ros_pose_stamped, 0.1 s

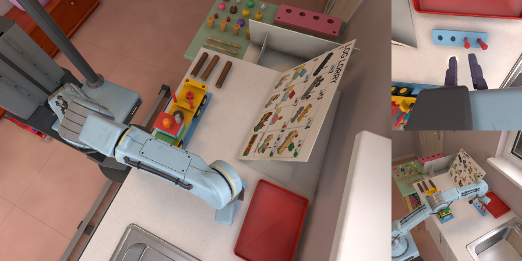R 741 -69 118, 23 7 -97, 27 -96 -1, 21. Base. Camera 709 -151 769, -21 32 -92, 90 42 -6
pose: {position: {x: 0.7407, y: -0.0690, z: 0.1184}, orientation: {x: -0.984, y: -0.133, z: -0.118, w: 0.021}}
gripper: {position: 0.0205}
base: {forward: 0.0000, left: 0.0000, turn_left: 0.000}

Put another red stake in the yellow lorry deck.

pose: {position: {x: 0.7548, y: -0.0776, z: 0.1095}, orientation: {x: -0.984, y: -0.132, z: -0.121, w: 0.020}}
base: {forward: 0.0000, left: -0.0001, turn_left: 0.000}
